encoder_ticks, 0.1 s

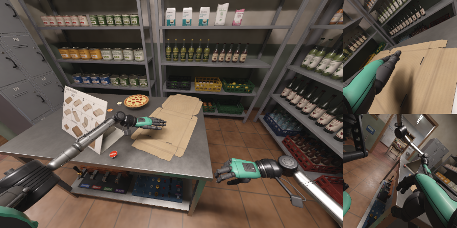R joints -2 49 -11 103 109 -74 -85, 338 -183 900, -1 44 -90, 0 90 44, 42, tips 15 18 124, 24 75 125, 6 75 126, -10 40 66, -21 39 60. L joints 39 40 -39 74 91 -52 -55, 569 190 899, 13 -21 -97, -53 81 -24, 28, tips 59 -103 74, 26 -140 101, 4 -152 104, -17 -141 101, -40 -117 91. Torso joints 346. Base. Head 7 35. Camera 103 10 1417, 79 10 -61, 12 -99 0
2028,2602,1919,3214,3292,1210,1076,42,15,18,124,24,75,125,6,75,126,-10,40,66,-21,39,60,2490,2503,1603,2887,3083,1457,1417,28,59,-103,74,26,-140,101,4,-152,104,-17,-141,101,-40,-117,91,346,0,0,2048,2126,2452

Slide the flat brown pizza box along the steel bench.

2028,2602,1919,3214,3292,1210,1076,42,15,18,124,24,74,125,6,75,126,-10,40,65,-21,39,60,2487,2498,1602,2878,3084,1461,1407,28,56,-104,75,27,-144,97,5,-153,102,-17,-145,97,-40,-122,85,346,0,0,2048,2126,2451
